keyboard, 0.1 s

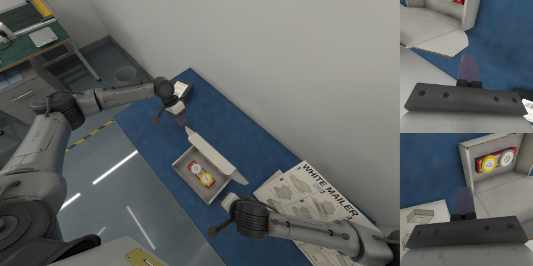R 101 629 15, -19 95 23, -69 -30 66, 0. L -80 624 354, 35 87 -35, -62 50 60, 0. Base. Camera 820, 0 90 43, 100 0 0

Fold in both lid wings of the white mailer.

R> d21 w4 i1 j2
